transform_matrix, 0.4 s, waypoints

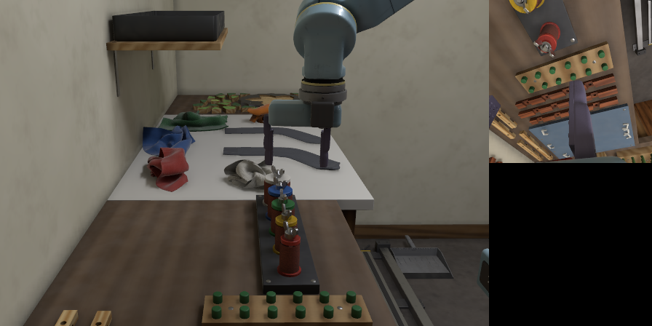R 512 -5 216, -1 0 -100, -99 15 1, 72. Base. Camera 635 700 444, -1 -95 -32, -100 1 0
matrix: -0.149 -0.989 -0.009 0.512 -0.989 0.149 -0.003 -0.005 0.004 0.008 -1.000 0.216; gripper: 0.072
base: 0.000 0.000 0.000

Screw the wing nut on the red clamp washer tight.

done
